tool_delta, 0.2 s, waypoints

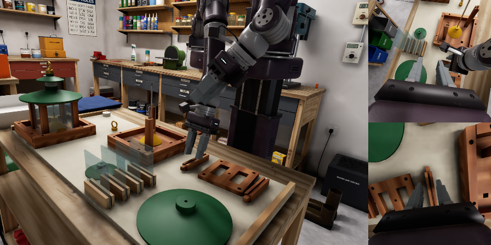R 51 316 674, -20 96 -21, -75 -1 66, 34. L 50 120 586, -59 79 18, 54 22 81, 36. Base. Camera 1175, 2 31 95, 100 -7 0

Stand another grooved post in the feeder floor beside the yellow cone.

R501500501500500500500 L500500500 B500500500
